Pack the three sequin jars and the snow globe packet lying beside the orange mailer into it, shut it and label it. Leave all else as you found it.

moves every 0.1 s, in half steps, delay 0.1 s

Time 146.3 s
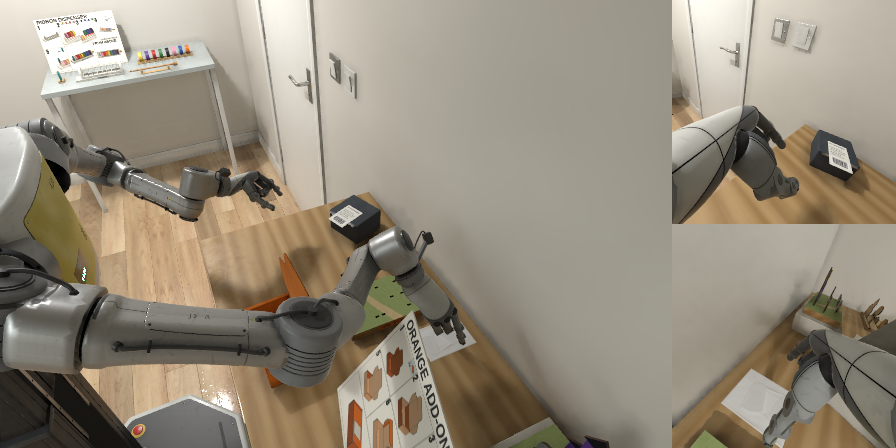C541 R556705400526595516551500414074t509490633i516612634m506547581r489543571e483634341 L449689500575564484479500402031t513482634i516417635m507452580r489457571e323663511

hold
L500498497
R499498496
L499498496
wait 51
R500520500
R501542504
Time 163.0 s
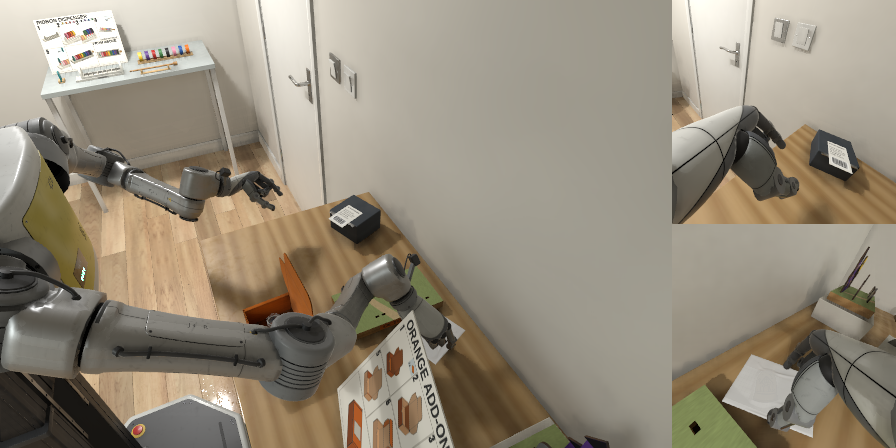C541 R554721402522595521566502425044t512509634i516592635m507547574r489544565e480642340 L449688500575564484479500402031t513482634i516417635m507452580r489457571e324663511

R496428496t500508500m500500497r500501497e515464481
R497416497e517458483
R499410499500500500500t500508500m500501497r500501498e517452483
R500408497e517452486
R500410497e514454488
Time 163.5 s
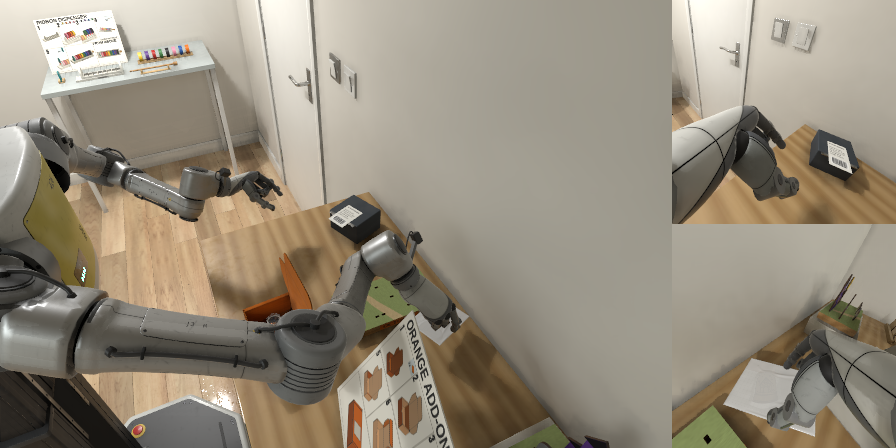C541 R554701402523595522566501425044t512509634i516591635m507547569r489546561e485631334 L449688499575564484479500402031t513482634i516417635m507452580r489457571e323663511

R499428499
R499450499
R499474499
hold
hold
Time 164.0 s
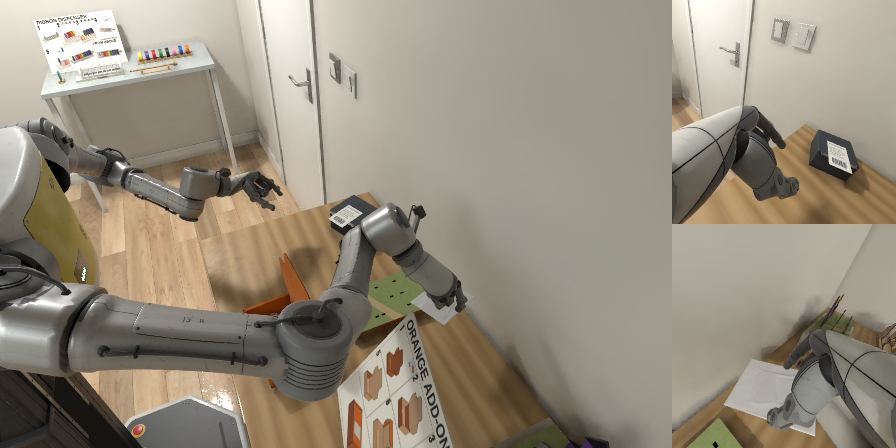C541 R554685402522595522566501425045t512509634i516591635m507548568r489546561e487623331 L449688499575564484479500402031t513482634i516417635m507452580r489457571e323663511

hold
R496498496501500499500
R490502490504498496500
R480508483508496491500e492528465
R471508475512494487500e485544444
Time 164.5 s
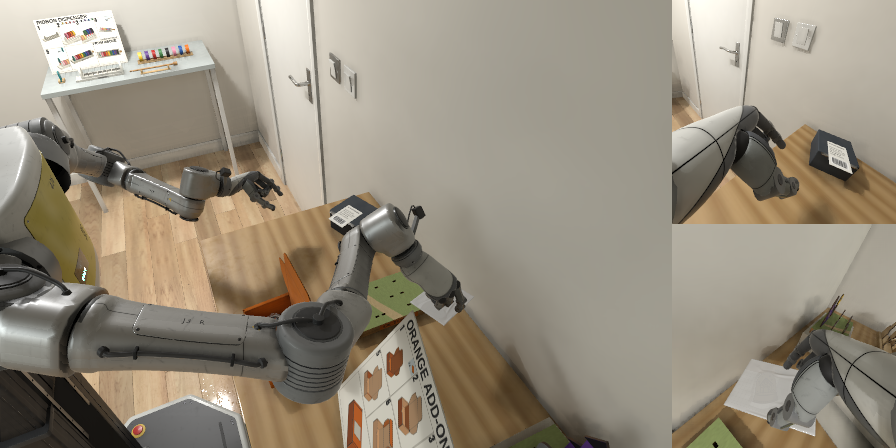C541 R553686402524594523567501426045t512509634i516591635m507548568r489546561e487623329 L449688499575564484479500402031t513482634i516417635m507452580r489457571e323663511

R463498464517490483500e476552418
R455482454522488477500e467554402
R449460443526488473500e454554384
R443434432531488471500e442546372
R438410423533488471500e432534368
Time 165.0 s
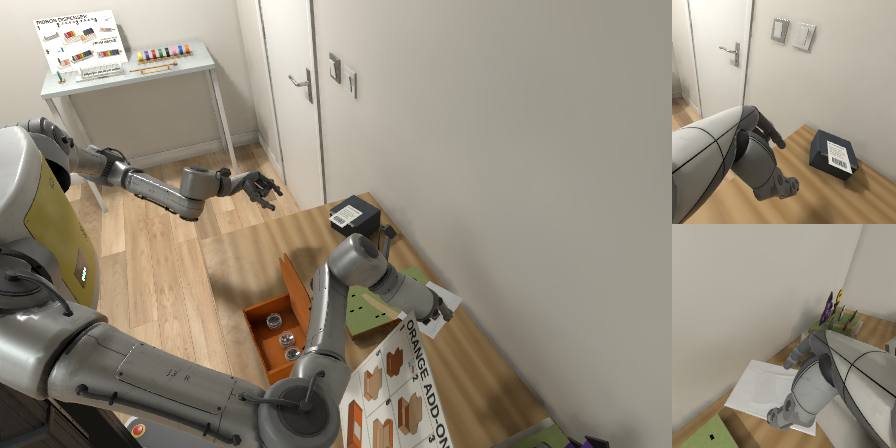C541 R543682392537584540573501432045t512509634i516591635m507548568r489546561e480636305 L449688499575564484479500402031t513482634i516417635m507452580r489457571e323662511

R431390422533486471500e425518370
R424378427532486472500e426502381
R418378435531486477500e429488395
R420386448527488481500e437480412
R426400462521490484500e449476432
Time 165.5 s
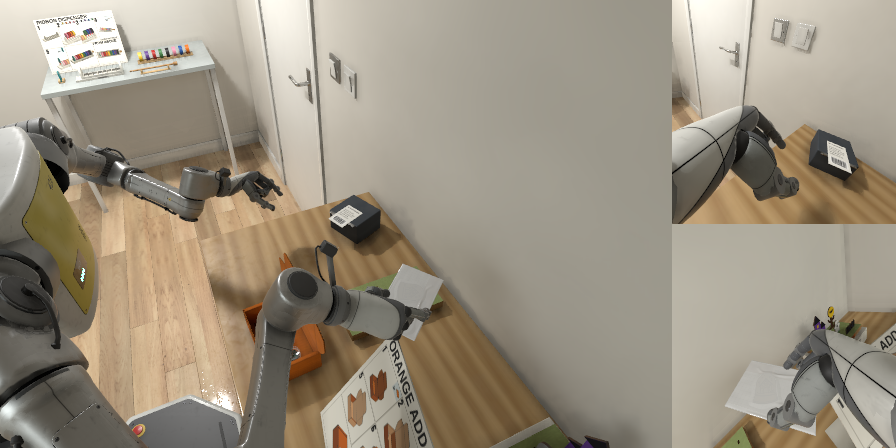C541 R525652374548558566581501441045t512509634i516591635m507548568r489546561e461638272 L449688499575564484479500402031t513482634i516417635m507452580r489457571e323662511

R439424474515490487500
R456448485511492491500
R476472493
hold
hold
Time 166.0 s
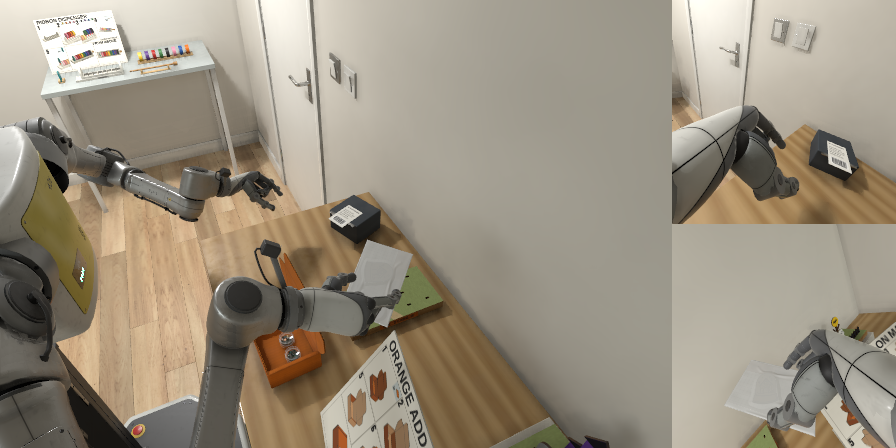C541 R511634368547544576585500447045t512509634i516591635m507548568r489546561e452633260 L449688499575564484479500402031t513482634i516417635m507452580r489457571e324663511

hold
hold
hold
hold
R494498500
hold
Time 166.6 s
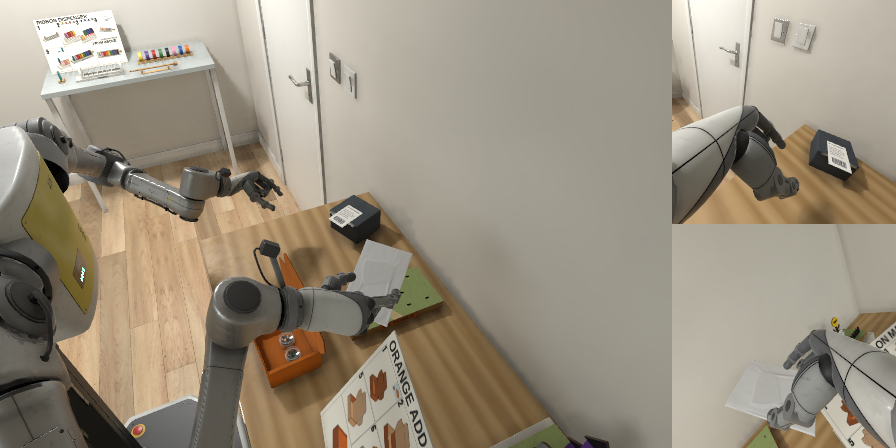C541 R511634368547544576585500447045t512509634i516591635m507548568r489546561e452633260 L449688499575564484479500402031t513482634i516417635m507452580r489457571e324663511

R497498500
hold
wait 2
B494496501
B483489503
B471482504
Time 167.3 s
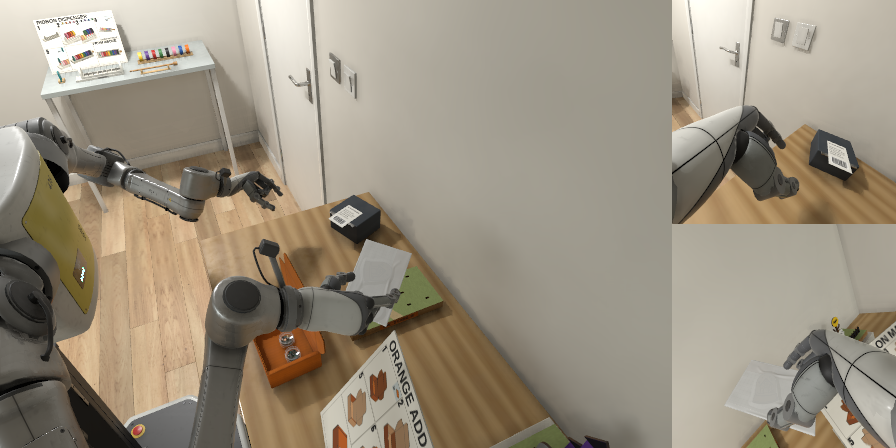C541 R511634368547544576585500447045t512509634i516591635m507548568r489546561e451633259 L449689499575565484479500402031t513482634i516417635m507452580r489457571e323663510

B461476505
B454471507
B450468508
B451468507
B456471507
